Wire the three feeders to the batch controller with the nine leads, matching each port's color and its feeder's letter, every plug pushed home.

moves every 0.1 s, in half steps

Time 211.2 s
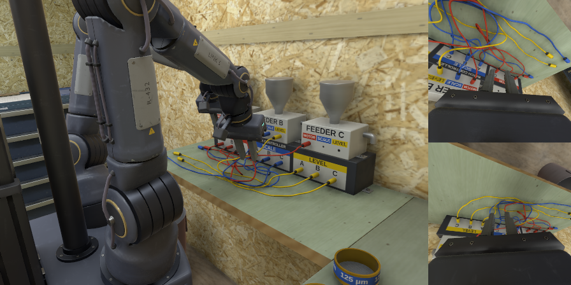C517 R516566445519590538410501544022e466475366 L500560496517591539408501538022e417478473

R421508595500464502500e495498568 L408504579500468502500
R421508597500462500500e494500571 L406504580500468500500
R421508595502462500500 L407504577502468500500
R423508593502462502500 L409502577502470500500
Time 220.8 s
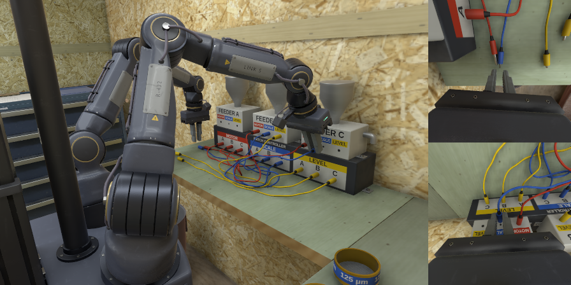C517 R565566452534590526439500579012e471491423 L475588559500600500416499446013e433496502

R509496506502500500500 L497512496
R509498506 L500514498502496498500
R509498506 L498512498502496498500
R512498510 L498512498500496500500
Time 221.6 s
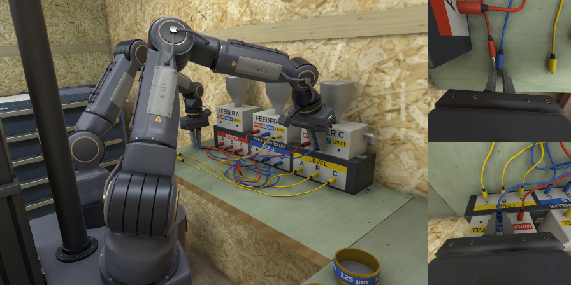C517 R568566455534590526439500579012e475493425 L475594559500600500417500444013e434498503

L502504500
R507498505504500497500
R502498502502500498500
R502498500
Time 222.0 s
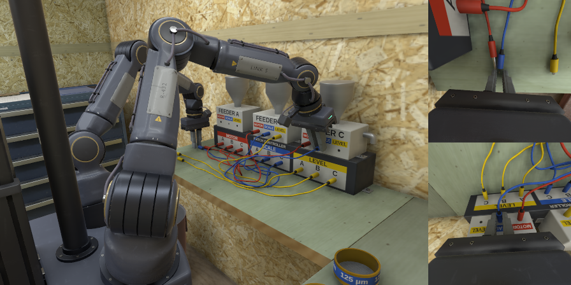C517 R568566455534590526439500579012e474493425 L475594559500600500417500444013e435498503

R502498502502500498510 L500498498502500500487
R502498502
L500498498500500500500
hold
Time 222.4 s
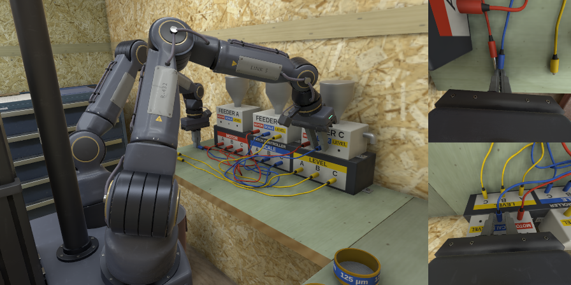C517 R569565455534590526439500579022e474493425 L475594559500600500417500444002e435498503

hold
hold
hold
hold
R490488490 L484492493
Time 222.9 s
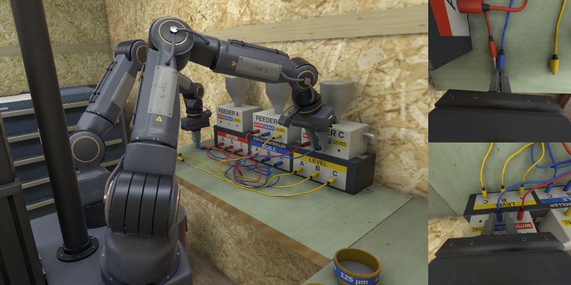C517 R569565455535590527439500579022e474492425 L475594559500600500417500444002e435498503

R480476483 L469486486500498500500
R476472480 L455486480500494500500
R478478482 L451492477500490500500
R478486482 L449498478500488500500
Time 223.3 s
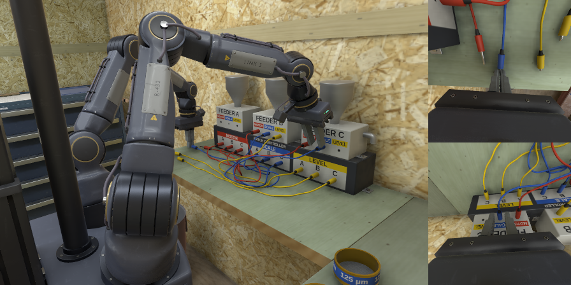C517 R565561452535590527439500579022e470490421 L468593556500600500420500441002e429493500

R476488480e478494492 L449500478500490500500
R473492479 L455504480500492500500
R476492480 L466508484
R475494478 L480508490
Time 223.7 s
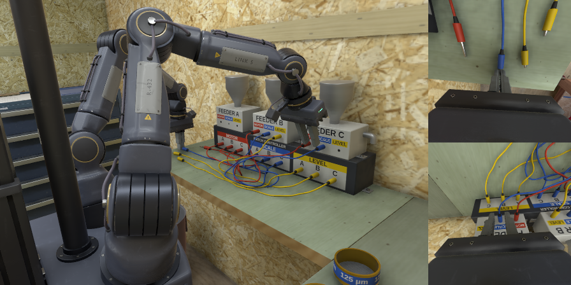C517 R560559448535590527439500579022e465488419 L459594552500600500423500436002e423490498

R475494478 L491502496500500500519
R473496479498498500500
R473496479
R473496479
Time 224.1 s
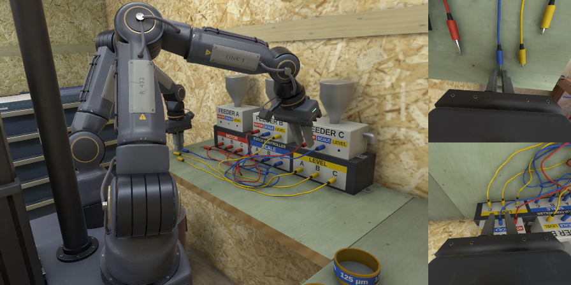C517 R555559444534590526438500579022e460486415 L458594552500600500423500436017e423490498

R475496478
R476498480
R476498480 L500496500502500500540
R474502481 L500482500502500500540
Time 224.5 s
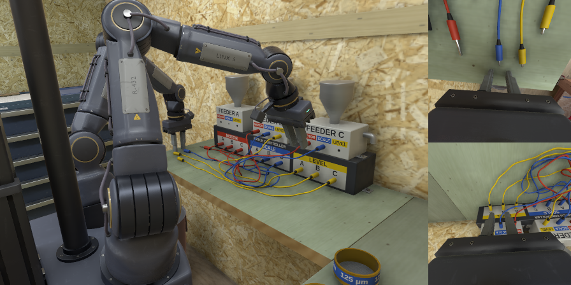C517 R550558441534590526438500579022e455484412 L458594552500600500423500436035e423490498

R473506479 L502468498502502502537
R476510480 L516464497509508504500
R478514480 L533470493516516509500
R478516480e485500497 L546480493521522512500
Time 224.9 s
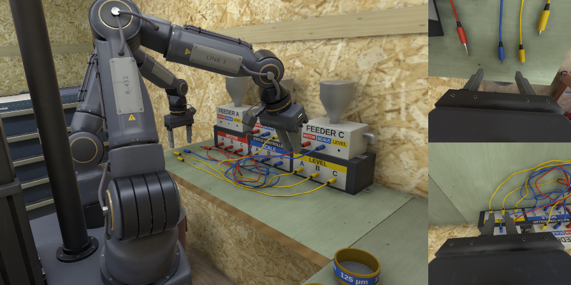C517 R545560437534590526438500579022e451483409 L461588552498600506420502440072e423488494

R476516482500500502500 L547488493525526513500
R478514482 L550492494527528515500
R478516482 L551494492527528515500
R478516482 L554492493527526515500
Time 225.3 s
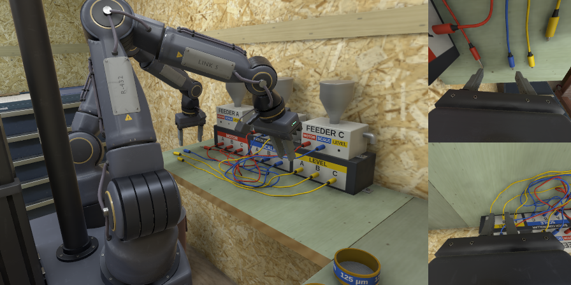C517 R541564434534590527438500579022e448483407 L471586551490596525410502457072e431487489

R476516484498500500500 L550492494525524513500
R478516484 L547492493520520508500
R480516483 L539494492513514506500
R488508490 L524496495
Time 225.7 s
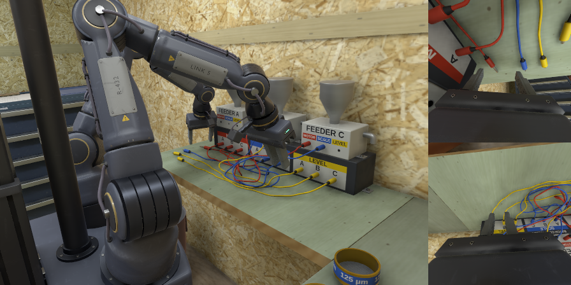C517 R536567431533591526438500579022e446483405 L481585549488591540404501470072e439488483

R495502495
hold
hold
L498506498
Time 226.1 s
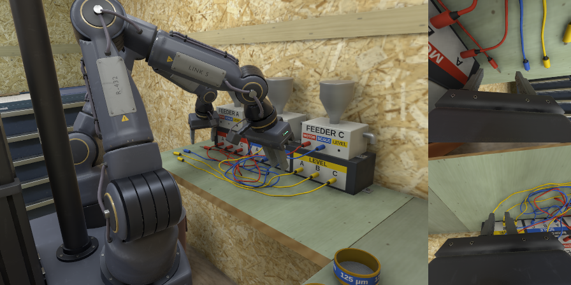C517 R536568430533591526438500579022e445482404 L482585549488591540404500471072e440488483

L498514498
L498520498500502500500
L500518498
L500518498
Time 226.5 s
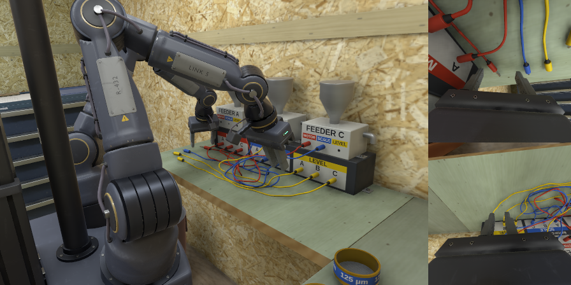C517 R536568430533591526438500579022e445482405 L482589549489591540404500472072e441490483

L500518498
L498520498
L500518500
L500510498e504506507
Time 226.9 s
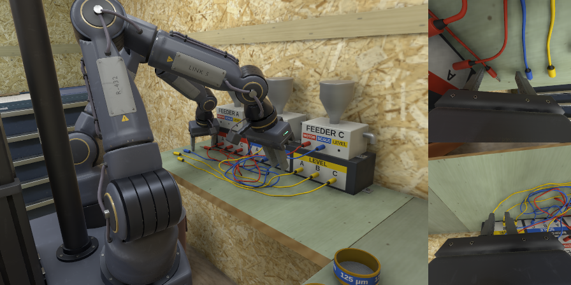C517 R536568430533591526438500579022e445482405 L482593549489591540404500472072e443491484

L500502498
hold
hold
L498500498502500500460
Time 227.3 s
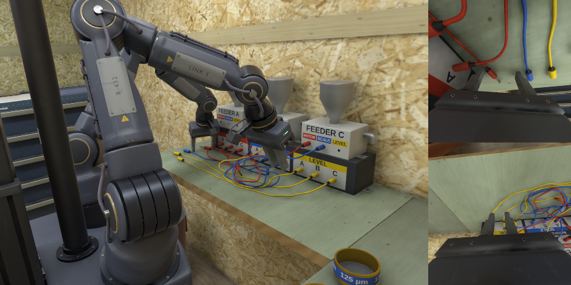C517 R536568430533591526438500579022e445483405 L482593549489591540404500472072e443491485

L498500498502500500460
L498500498500500500460
hold
L502500500500500500460
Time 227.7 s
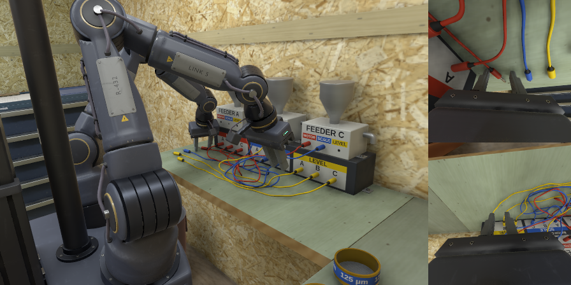C517 R536568430533591526438500579022e445483405 L482593549488591541404500472038e443491484

L500500500500500500460
L500500500500500500470
hold
hold
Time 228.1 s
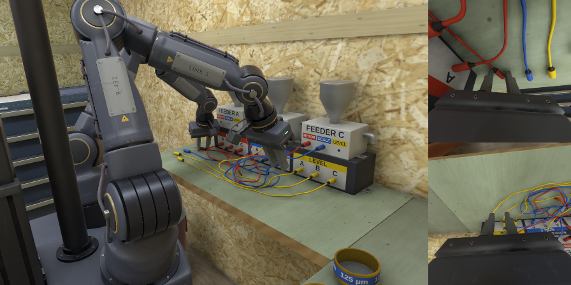C517 R536568430533591526438500579022e445483405 L482593549488591540404500472026e443491484

hold
L493498497500508500500
L489496494500518500500
L484496493502528500500
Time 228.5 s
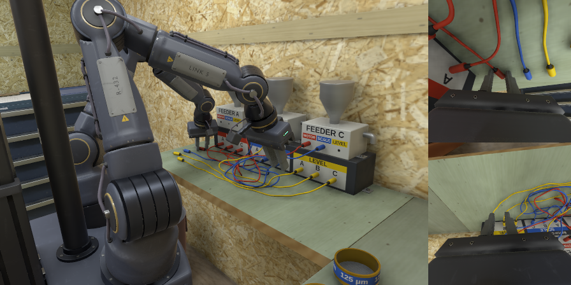C517 R536568430533591526438500579022e445483405 L481593549491591541402500480026e441490484

L486496493502534500500
L486498493500530500500
L485500495500524500510
L489500496500512500508
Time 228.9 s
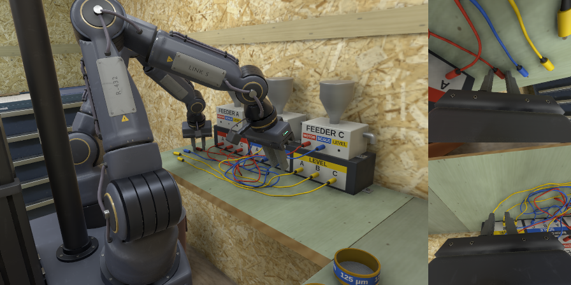C517 R536568430533591526438500579022e445483405 L478593548500590543400500499026e435487485

L495498497
hold
hold
hold
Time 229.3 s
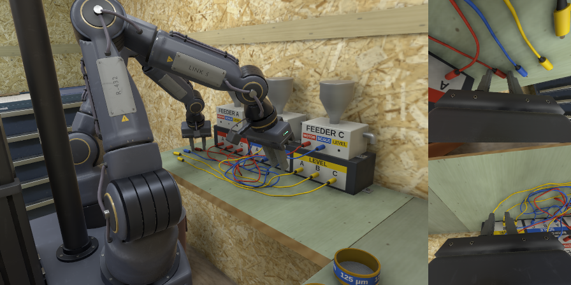C517 R536568430533591526438500579022e445483405 L478593548500590543400500500034e434487485

hold
hold
L500498498500498500500
L499498496500486500500
L501498494500472498500
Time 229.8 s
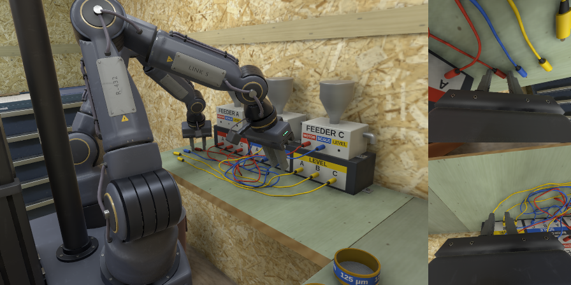C517 R536568430533591526438500579022e445483405 L478593547497591542400500493034e435487484

L501498494500462500500
L499498496500460500500
L498498498500462500500
L498498498500462500500
